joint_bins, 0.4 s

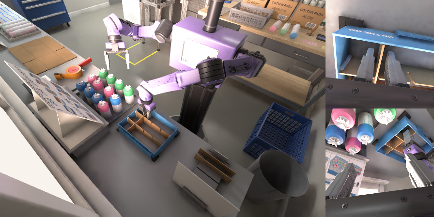R joints 148 117 56 137 -48 -109 19, 374 -334 277, 37 37 -85, -71 70 0, 94. L joints 107 -16 50 82 -45 -60 94, 400 -120 46, 0 0 -100, 6 100 0, 24. Torso joints 775. Base. Camera 829 268 808, -53 -35 -77, -59 81 5

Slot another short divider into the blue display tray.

128 128 128 128 128 128 128 255 143 135 136 138 138 120 127 81 128 128 128 128
